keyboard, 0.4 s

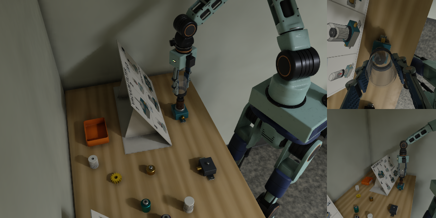R 78 845 1000, -1 100 1, 72 0 69, 50. Camera 1001, 0 70 71, 100 -1 0

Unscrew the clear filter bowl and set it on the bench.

> a15 r2 w71 e45 x9
